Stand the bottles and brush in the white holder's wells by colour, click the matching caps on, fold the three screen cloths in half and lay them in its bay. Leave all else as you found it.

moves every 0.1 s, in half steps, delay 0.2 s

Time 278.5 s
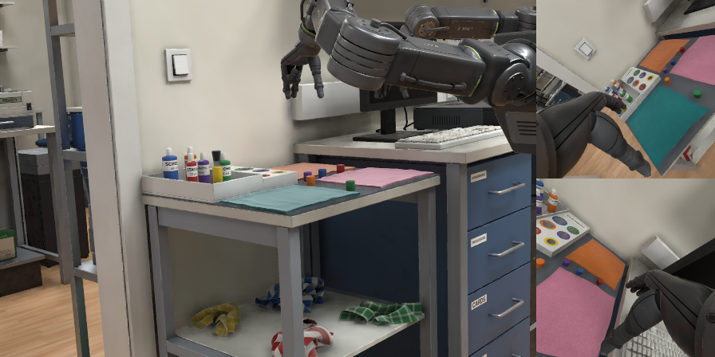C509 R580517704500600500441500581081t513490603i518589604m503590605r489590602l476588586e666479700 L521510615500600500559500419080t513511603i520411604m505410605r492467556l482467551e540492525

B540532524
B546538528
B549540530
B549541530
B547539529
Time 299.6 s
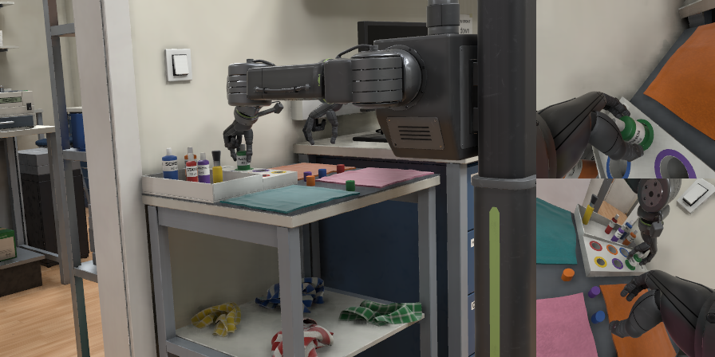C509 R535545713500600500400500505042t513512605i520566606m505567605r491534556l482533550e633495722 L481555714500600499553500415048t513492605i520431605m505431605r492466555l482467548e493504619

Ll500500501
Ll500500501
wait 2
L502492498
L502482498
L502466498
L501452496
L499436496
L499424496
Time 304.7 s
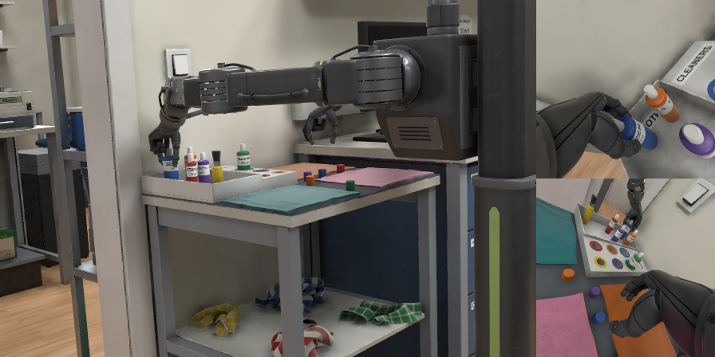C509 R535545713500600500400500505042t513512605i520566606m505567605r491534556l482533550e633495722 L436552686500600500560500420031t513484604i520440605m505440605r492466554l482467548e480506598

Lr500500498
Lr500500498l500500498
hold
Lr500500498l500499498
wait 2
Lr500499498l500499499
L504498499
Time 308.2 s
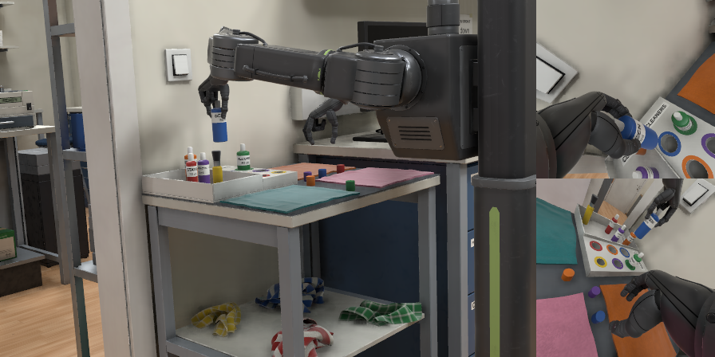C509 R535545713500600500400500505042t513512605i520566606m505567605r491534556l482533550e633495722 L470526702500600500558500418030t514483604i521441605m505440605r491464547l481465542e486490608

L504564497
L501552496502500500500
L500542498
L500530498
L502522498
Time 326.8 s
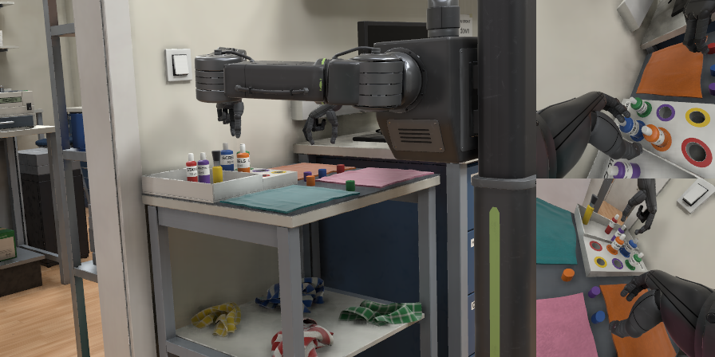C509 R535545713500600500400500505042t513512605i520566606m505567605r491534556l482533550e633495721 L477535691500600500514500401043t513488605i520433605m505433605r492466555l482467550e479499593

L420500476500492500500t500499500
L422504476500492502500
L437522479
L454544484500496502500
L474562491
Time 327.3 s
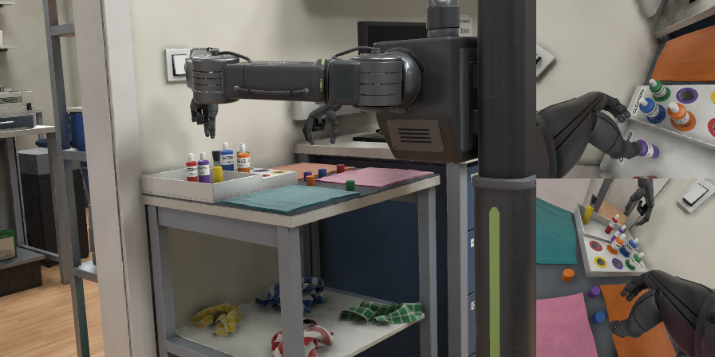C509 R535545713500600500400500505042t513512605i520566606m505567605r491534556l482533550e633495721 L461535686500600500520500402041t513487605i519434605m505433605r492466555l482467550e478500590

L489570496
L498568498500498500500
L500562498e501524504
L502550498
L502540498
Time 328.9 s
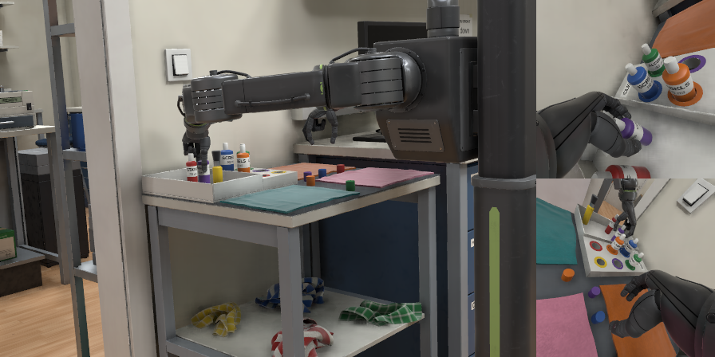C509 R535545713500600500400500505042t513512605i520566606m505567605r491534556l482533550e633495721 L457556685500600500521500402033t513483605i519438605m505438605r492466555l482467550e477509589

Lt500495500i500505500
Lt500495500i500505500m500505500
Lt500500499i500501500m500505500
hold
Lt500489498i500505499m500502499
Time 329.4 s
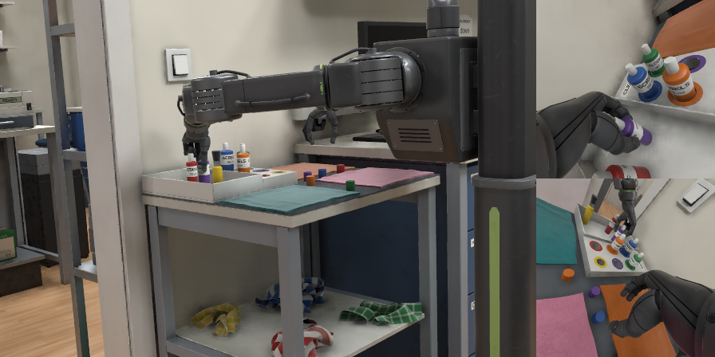C509 R535545713500600500400500505042t513512605i520566606m505567605r491534556l482533550e633495721 L457556685500600500521500402024t513481605i520443606m505443605r492466555l482467550e477509589

Lt501479494i499510497m500505497r500500497l500500498
hold
Lt502482495m500507497l501500498
Li499511497m500508497r500500498l501500498
Lt503482495m500509497r500500498
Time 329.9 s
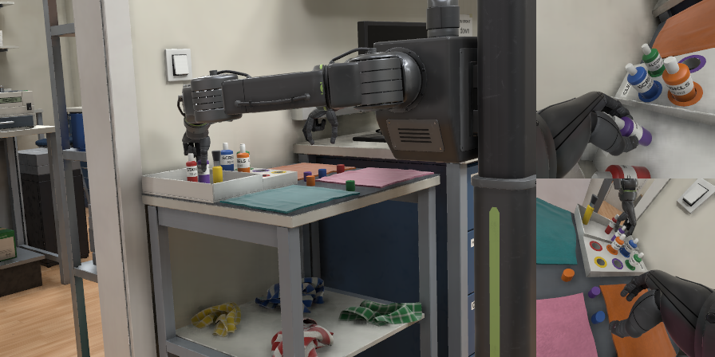C509 R535545713500600500400500505042t513512605i520566606m505567605r491534556l482533550e633495721 L457556685500600500521500402022t512478604i520443606m505443605r492466553l482467548e477509589

Li498511497r500500498l500500498
Lr500500498l500500498
Lt503480494i498511497r500500498
L502496498r500500498l500500498
L502490498t502479494i498512497m500509497r499499498l500499498
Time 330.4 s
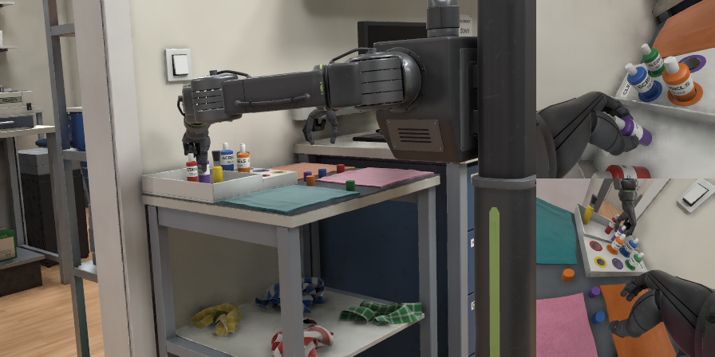C509 R535545713500600500400500505042t513512605i520566606m505567605r491534556l482533550e633495721 L457556685500600500521500402022t513478604i520444606m505444605r492466550l482467545e477509589

L502480498t502479493i498513496
L502464498
L502448498t503478493m499510496r500499499l500499499
L502430498
L502418498r500499499
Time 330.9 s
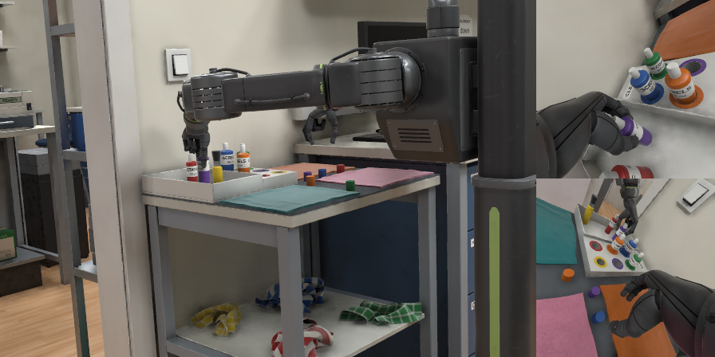C509 R535545713500600500400500505042t513512605i520566606m505567605r491534556l482533550e633495721 L457551685500600500521500402021t513478604i521444606m505444605r491465548l482466543e477507589

L502410498t503477492i497514496m500510496
L504406499t503476492e505454507
L513408504500502500500i498514495
L524416510
L546440520500504500500
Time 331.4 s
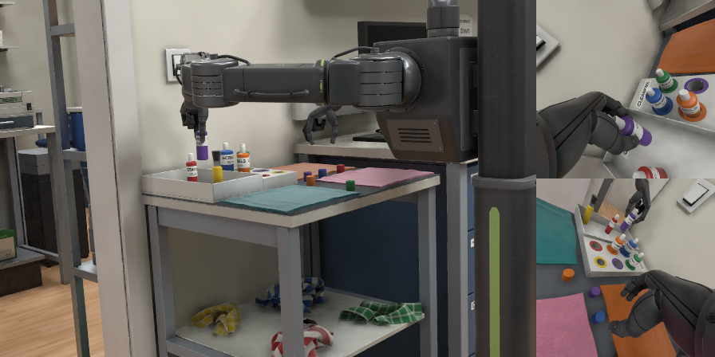C509 R535545713500600500400500505042t513512605i520566606m505567605r491534556l482533550e633495721 L458533685500600500521500402021t513478605i520444606m505444605r492464547l482465543e478499590

L565466531500506500500
L578486538500508500500
L585494541500508500500
L587496541500508500500
L585498541502508500500e518490539
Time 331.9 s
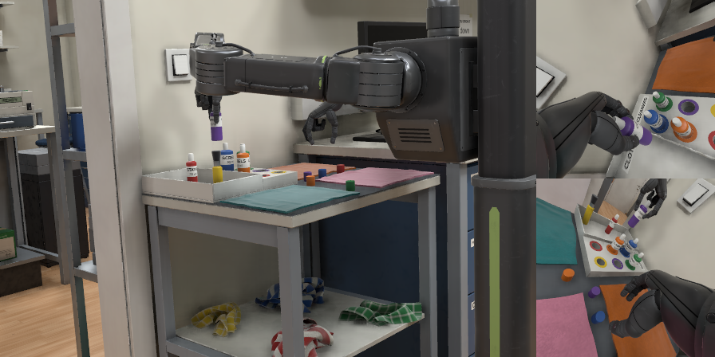C509 R535545713500600500400500505042t513512605i520566606m505567605r491534556l482533550e633495721 L470526692500600500517500401021t513478605i521444605m505445605r492464547l482465543e480495595

L587498541502510500500
L583502539502510500500
L578512536500508500500
L569530532500506500500
L549552521500504500500
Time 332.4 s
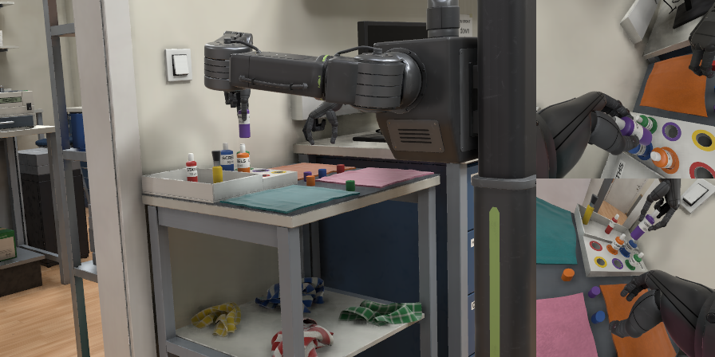C509 R535545713500600500400500505042t513512605i520566606m505567605r491534556l482533550e633495721 L487526701500600500511500401021t513478605i521444605m505445605r492464547l482465543e484494603

L526568509
L511572502
L502568498e498528500
L500556498e498526500
L499546496e498524500
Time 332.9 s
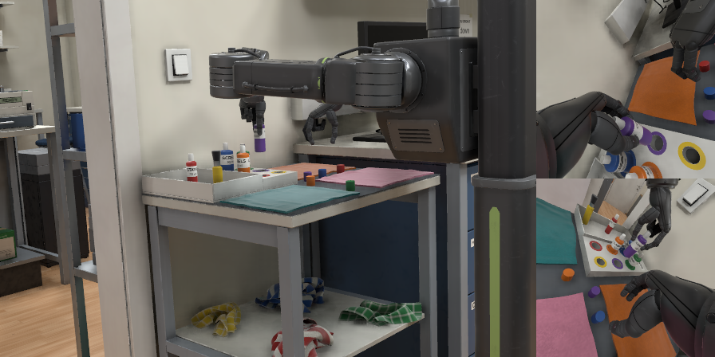C509 R535545713500600500400500505042t513512605i520566606m505567605r491534556l482533550e633496721 L493539704500600500509500400021t513478605i521444605m505445605r492464547l482465543e484500606

L502532498e500516502
L502524498
hold
hold
hold
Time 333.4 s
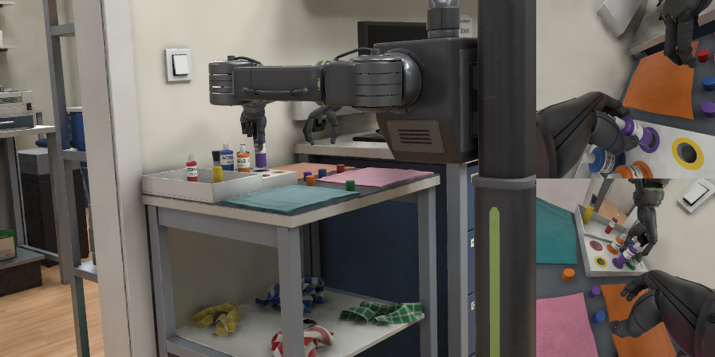C509 R535545713500600500400500505042t513512605i520566606m505567605r491534556l482533550e633496721 L493546704500600500509500400021t513478605i521444605m505445605r492464547l482465543e484503606

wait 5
L499500496
L499502494
L499506494
L501508494i497515495
L501512496
L501512496
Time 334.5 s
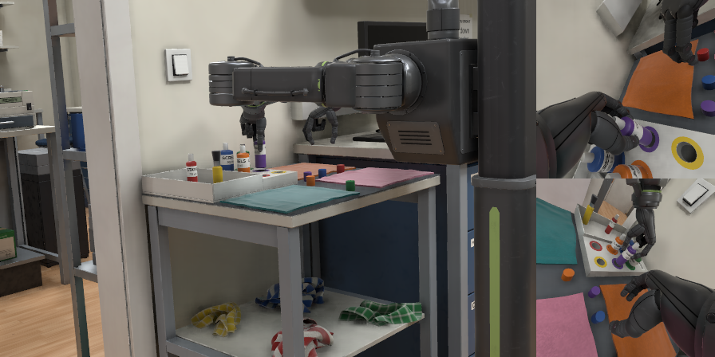C509 R535545713500600500400500505042t513512605i520566606m505567605r491534556l482533550e633496721 L493547704500600500509500400021t513478605i521444605m505445605r492464547l482465543e484503606

L499514496
L499512496
L500514498
L502512498
L502514498
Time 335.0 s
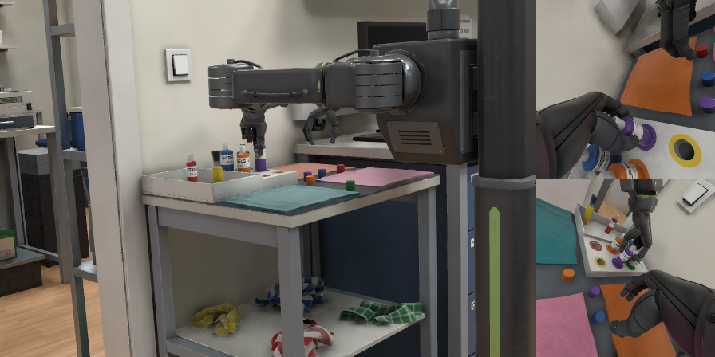C509 R535545713500600500400500505042t513512605i520566606m505567605r491534556l482533550e633496721 L493550703500600500509500400021t513478605i520444605m505445605r492464547l482465543e484505605

L502512498
L502514498
L500514498
L500514498
L500512498
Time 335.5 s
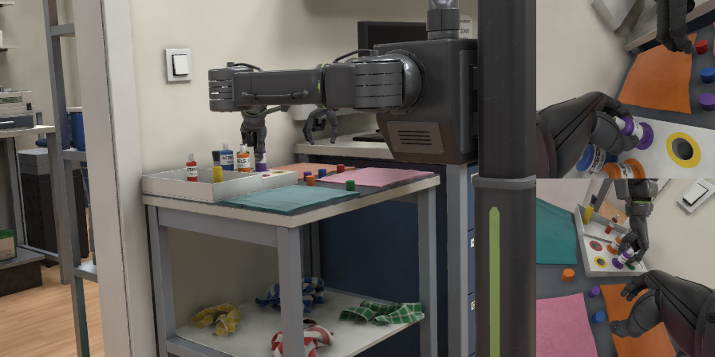C509 R535545713500600500400500505042t513512605i520566606m505567605r491534556l482533550e633496721 L493553703500600500509500400021t513478605i520444605m505445605r492464547l482465543e484506606

L502512498
L502510498
L501510496
hold
L500498498
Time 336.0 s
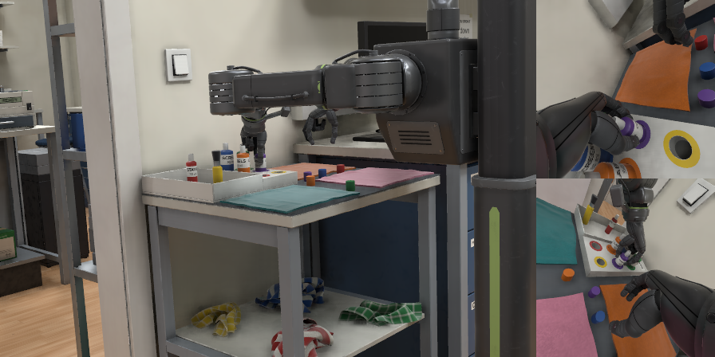C509 R535545713500600500400500505042t513512605i520566606m505567605r491534556l482533550e633496721 L493556703500600500509500400021t513478605i520444605m505445605r492464547l482465543e484508606

hold
hold
L502498498
hold
hold
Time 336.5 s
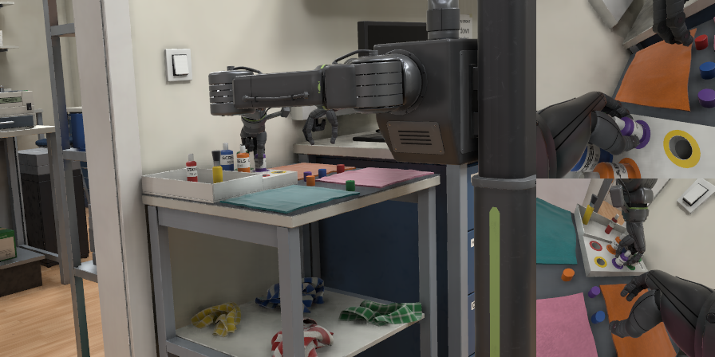C509 R535545713500600500400500505042t513512605i520566606m505567605r491534556l482533550e633496721 L493556704500600500509500400021t513478605i520444605m505445605r492464547l482465543e484508606

Lt503480494i498512496m500507497
Lt501492498i499505499m500503499
Lt500501500i500499500m500499500
Lt500501500i500499500m500499500
Lt500501500i500498500m500498500
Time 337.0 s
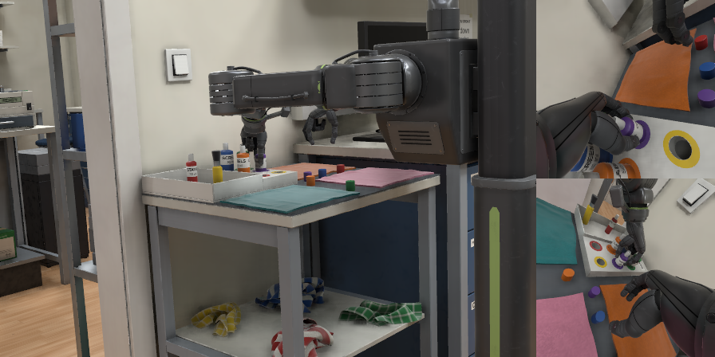C509 R535545713500600500400500505042t513512605i520566606m505567605r491534556l482533550e633496721 L493556704500600500509500400022t513479605i520444605m505444605r492464547l482465543e484508606

Lt500502500i500498500m500498500
Lt500505500i500495500m500495500r500500501l500500501
Lt500508499i500492499m500491500r500500503l500500502
Lt500506500i500493500r500501503l500501503
Lr500502506l501502505
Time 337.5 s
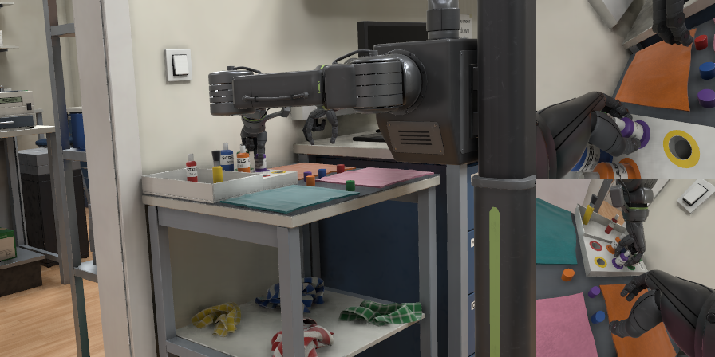C509 R535545713500600500400500505042t513512605i520566606m505567605r491534556l482533550e633496721 L493556703500600500509500400034t513485605i520438605m505438605r492464548l482465544e484508606

Lm501498500r500501504l500501503
Lr500500503l500500503
Lr500500502l500500501
Ll500500501
Ll500500501
Lr500500501
hold
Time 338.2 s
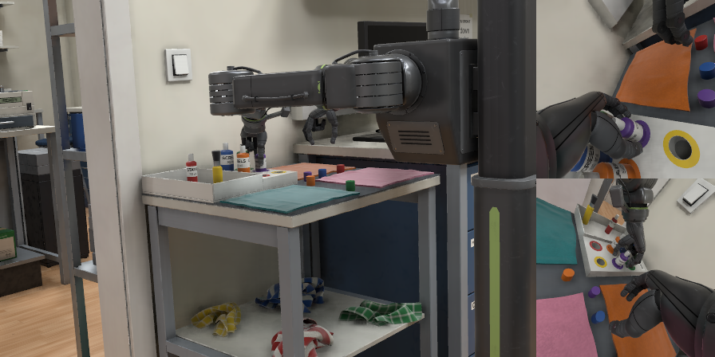C509 R535545713500600500400500505042t513512605i520566606m505567605r491534556l482533550e633496721 L493556703500600500509500400042t513488605i520433606m506433605r492466555l482467549e484508606

Ll501500501
hold
Re496490501 L501496496e502492502
L501490496
L501476496
L501460496
L500442498
L500426498
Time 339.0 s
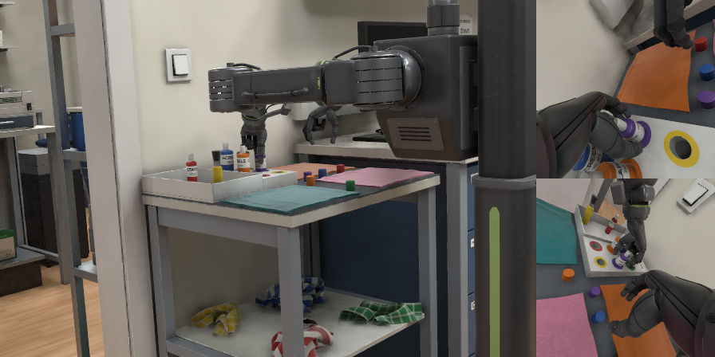C509 R535545713500600500400500505042t513512605i520566606m505567605r491534556l482533550e633495721 L493553703500600500509500400042t513488605i520433606m506433605r492466555l482467550e484505605

L497418496
L492416491
L478430480500498500500
L459452465500494500500e486478470
L442476454500492500500t499499500i499501500m500501501e482484457
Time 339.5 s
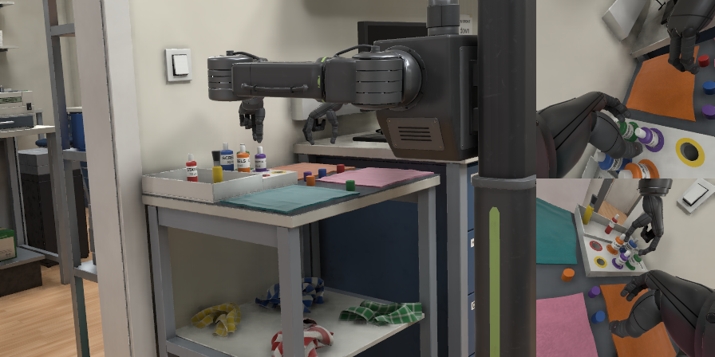C509 R535545713500600500400500505042t513512605i520566606m505567605r491534556l482533550e633495722 L492537702500600501509501400042t513488605i520433606m506433605r492466555l482467550e484499604

L433488447500492500500e479494453
L429496446500492500500m500501500e480502449
L430498444500492500500
L430500444500492500500t500499500
L430498444498492500500
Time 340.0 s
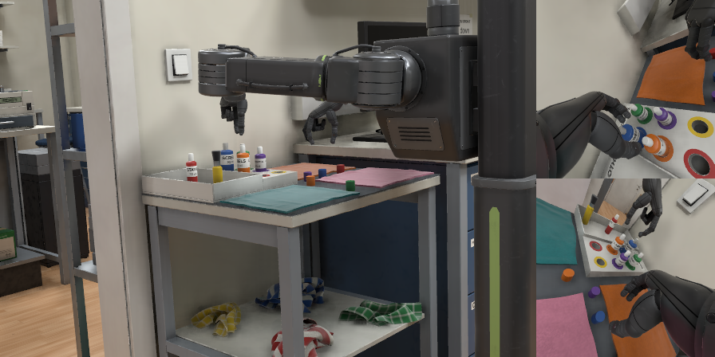C509 R535545713500600500400500505042t513512605i520566606m505567605r491534556l482533550e633495721 L479534693500600501515501401040t512487605i519434606m506434605r492466555l482467550e479497594

L431498446498490500500m500501500
L431500446498490500500
L429500446500490500500i500501500
L428498444500492500500e491504461
L433504447500492500500t500499500e493502463
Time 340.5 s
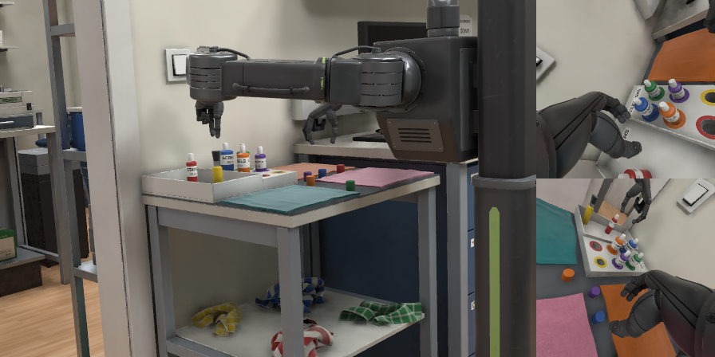C509 R535545713500600500400500505042t513512605i520566606m505567605r491534556l482533550e633495721 L464535682500600500521500402039t512487605i519434606m506435605r492466555l482467550e476499585

L438516451500492500500
L450536461
L469556475
L487568486
L497570494
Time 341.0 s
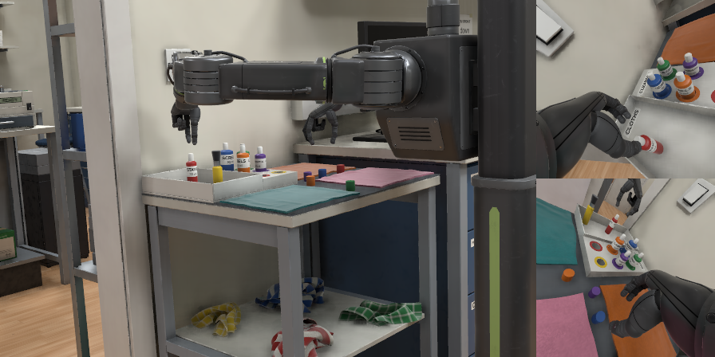C509 R535545713500600500400500505042t513512605i520566606m505567605r491534556l482533550e633495722 L452539673500600500526500403038t512486605i519435606m506435605r492466555l482467550e475501578

L502562498
L502552498
L502540498
L502530498
L502518498
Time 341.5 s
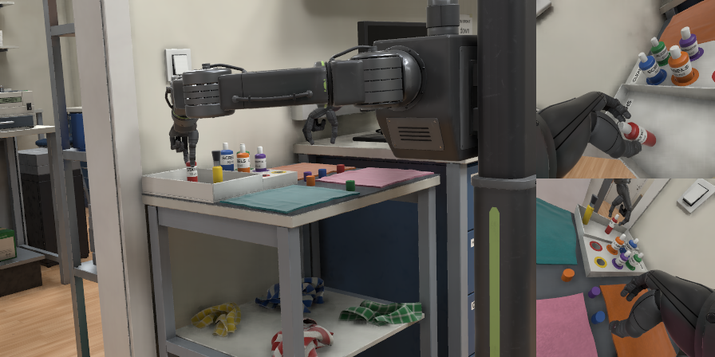C509 R535545713500600500400500505042t513512605i520566606m505567605r491534556l482533550e633495721 L452552672500600500526500403038t512486605i519435606m506435605r492466555l482467550e475507577

hold
L502502500
hold
Lt500495500i500505500m500505500
hold
Lt500495500i500506500m500505500
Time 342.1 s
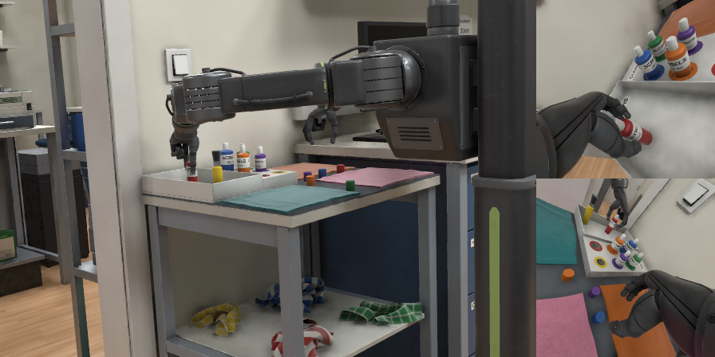C509 R535545713500600500400500505042t513512605i520566606m505567605r491534556l482533550e633495721 L452554672500600500526500403038t512486605i519435606m506435605r492466555l482467550e475508577

Lt500495500i500506500m500505500
Lt500495500i500506500m500505500
Lt500495500i500506500m500505500
Lt500497500i500506500m500505500
Lt500496499i500503499m500501500
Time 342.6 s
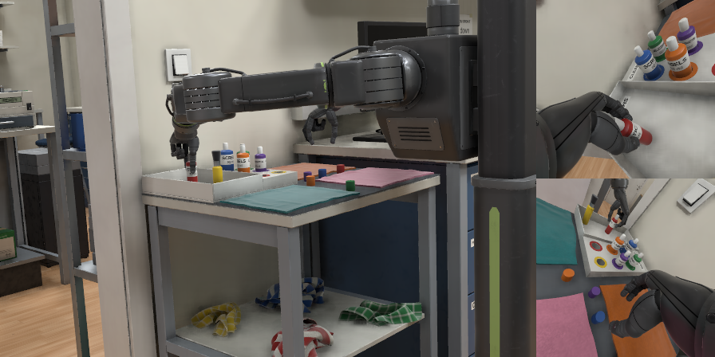C509 R535545713500600500400500505042t513512605i520566606m505567605r491534556l482533550e633495721 L452554672500600500526500403022t513479605i520444606m506443605r492466555l482467550e475508577

Lt501486496i499506498m500504498r500500499l500500499
Lt502477492i499509496m499508496r500500497l500500498
Lt503474491i498512496m499511495
Lt503476491l501500498
Li498514495m500512495r500500498l501500498
